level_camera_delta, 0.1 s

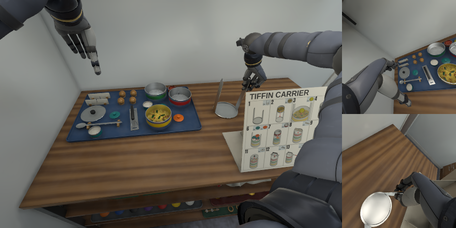R 360 408 600, -22 98 -3, 96 22 15, 0, tips 15 41 123, 22 53 124, 5 53 124, -10 40 61, -21 40 55. L -222 190 413, 0 100 0, 44 0 -90, 96, tips 15 12 123, 21 -106 124, 4 -106 125, -13 -107 122, -28 -104 102. Head -26 44. Camera 549, 0 70 72, 100 0 0

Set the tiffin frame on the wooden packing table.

R500495500500500501501t507540474i496480489m500481488r500500498l500500499 L500500500
